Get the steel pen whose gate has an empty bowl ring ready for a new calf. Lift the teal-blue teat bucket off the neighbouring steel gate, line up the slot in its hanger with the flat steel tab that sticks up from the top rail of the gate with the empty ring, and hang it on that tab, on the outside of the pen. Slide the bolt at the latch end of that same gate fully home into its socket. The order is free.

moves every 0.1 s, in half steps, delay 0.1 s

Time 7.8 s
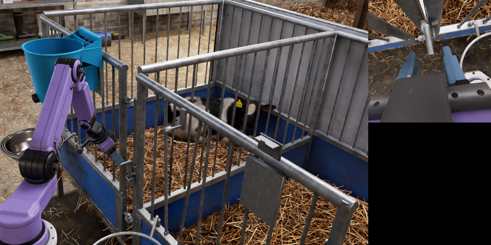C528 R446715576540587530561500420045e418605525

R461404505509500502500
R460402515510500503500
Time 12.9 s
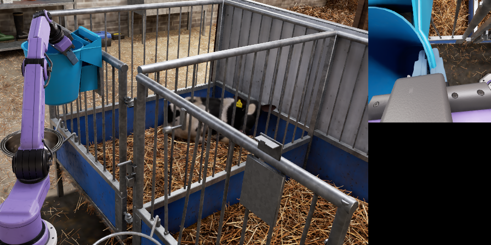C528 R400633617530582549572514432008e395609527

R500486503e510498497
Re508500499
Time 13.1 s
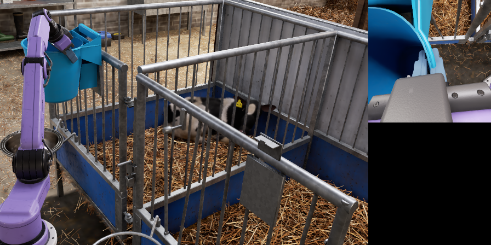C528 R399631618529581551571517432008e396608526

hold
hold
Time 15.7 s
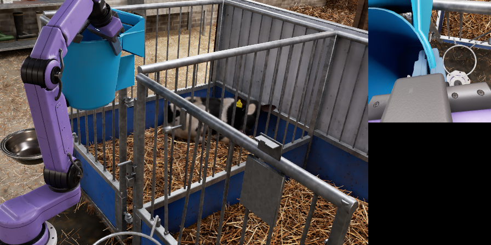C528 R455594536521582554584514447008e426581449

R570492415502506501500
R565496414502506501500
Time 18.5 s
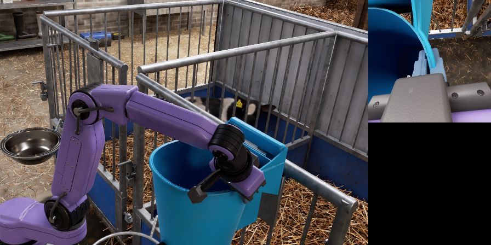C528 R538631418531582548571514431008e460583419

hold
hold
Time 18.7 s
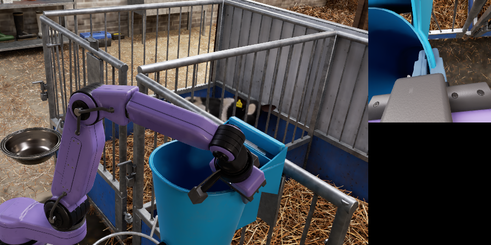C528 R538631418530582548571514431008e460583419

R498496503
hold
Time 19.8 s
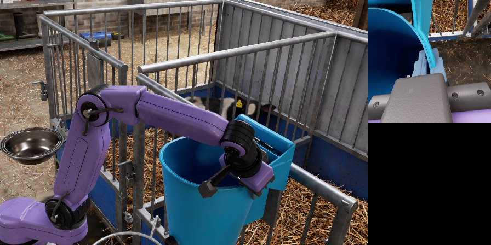C528 R544631422531583547570515430008e464584420

R514498514
R509504507
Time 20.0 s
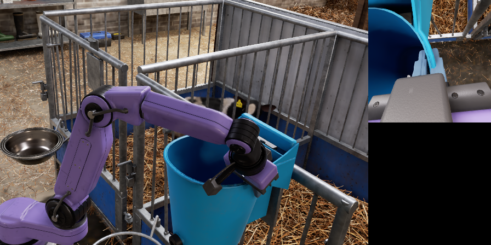C528 R546630424531583547570515430008e465585421

R503510502
R502514501
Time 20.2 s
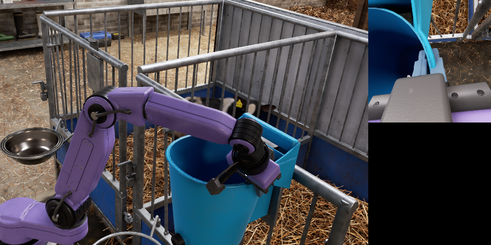C528 R547631425530583548570515430008e466585421

R500512500
R498508499504502498500
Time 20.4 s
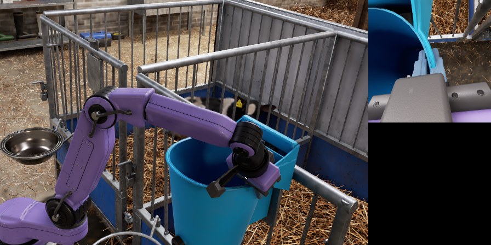C528 R547632425530583548570515431008e466585421

R497504495
R496502492503502500500
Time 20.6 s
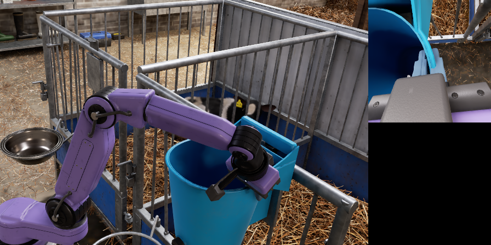C528 R547634425530582549571515431008e466585421

R496502492502500501500
R495502493
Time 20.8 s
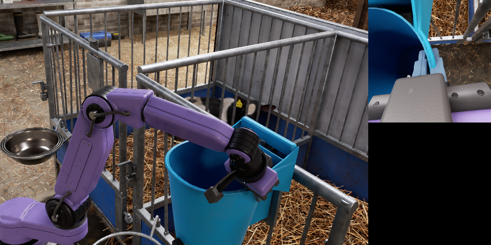C528 R547634424532581549570515430008e465585420

hold
hold
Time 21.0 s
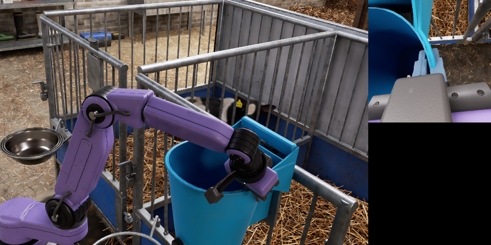C528 R547634424532581549571515431008e466585420

R497504495498500499540
hold
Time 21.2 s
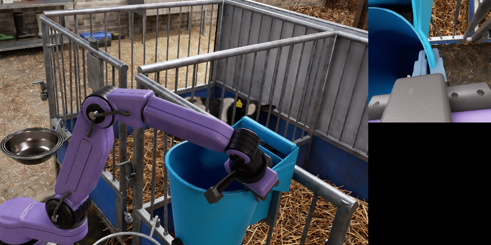C528 R547634424532581549571515431008e466585420

hold
hold
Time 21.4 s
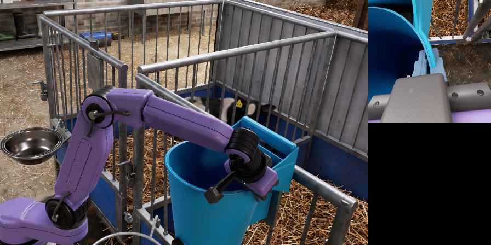C528 R547634424532581549571514431008e465585420

hold
R500500500500500500500
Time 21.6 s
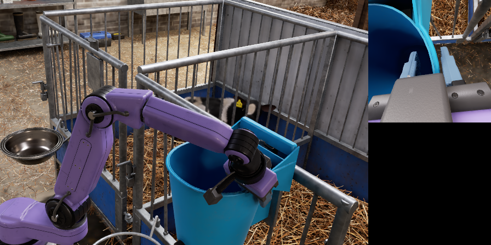C528 R546634424532581549571514431048e465585420

R498498499
R496486492
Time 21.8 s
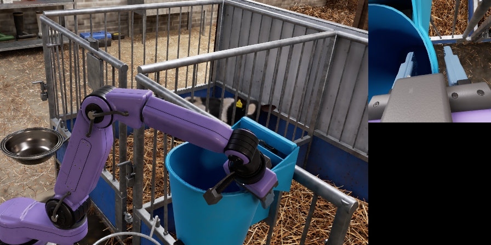C528 R546634424532581549571514431048e465585420

R492470484500500500508
R487452477
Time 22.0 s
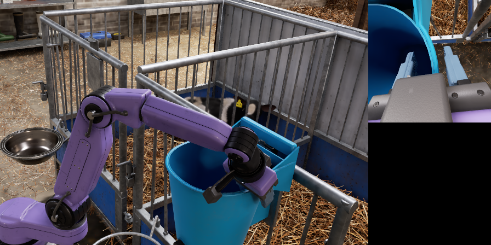C528 R545632423532581549571514431056e465585420

R485440470500500500506
R485434468
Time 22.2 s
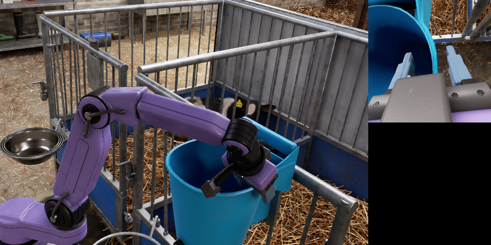C528 R544626420532581549571514431062e464585419

R484432469500500500505
R484432469
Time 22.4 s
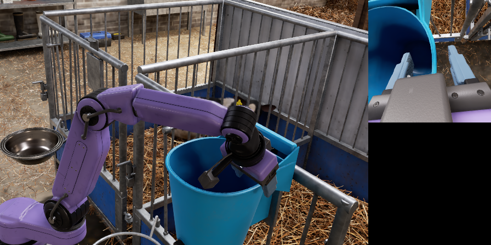C528 R542619416532581549571514431067e464585417

R485438470500500500503e516510482
R489450476e518510486
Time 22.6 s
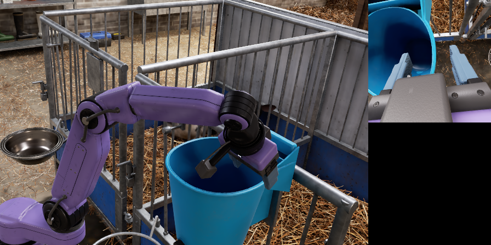C528 R540611413532581549571514431070e464585415

R491466485
R495482493
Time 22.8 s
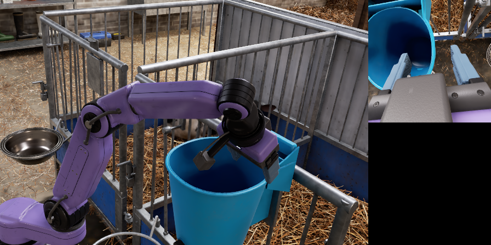C528 R539606410532581549571514431070e466586413

hold
R500500500
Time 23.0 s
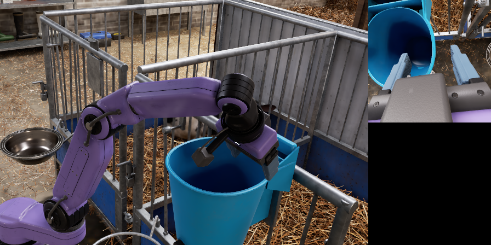C528 R539605410532581549571514431070e467587412

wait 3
R501500498
R502500497
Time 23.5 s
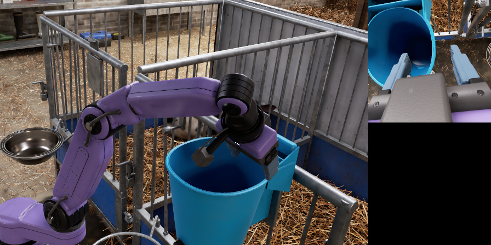C528 R538605410532581549571514431070e467587412

hold
hold
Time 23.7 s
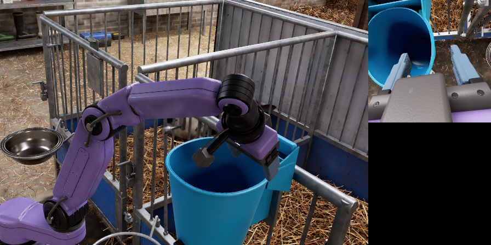C528 R539605409532581549571514431070e467587412

hold
hold
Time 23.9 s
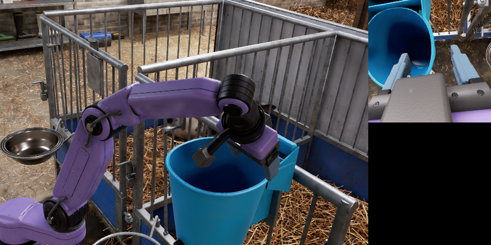C528 R539605409532581549571514431070e467587412

hold
hold
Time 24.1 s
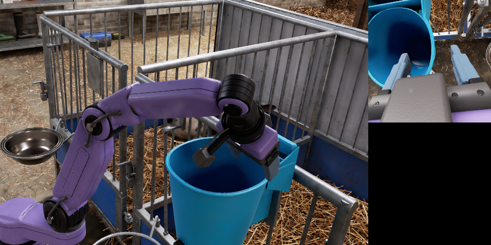C528 R539605409532581549571514431070e467587412

hold
hold
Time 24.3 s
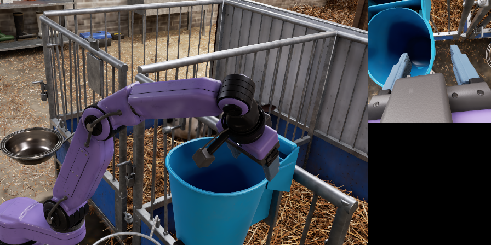C528 R539605409532581549571514431070e467587412

hold
hold
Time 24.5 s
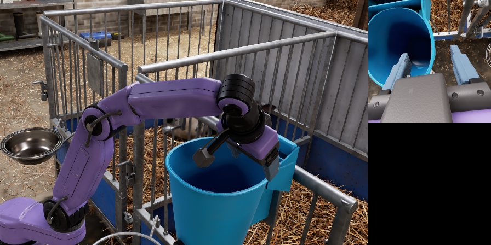C528 R539605409532581549571514431070e467587412

done
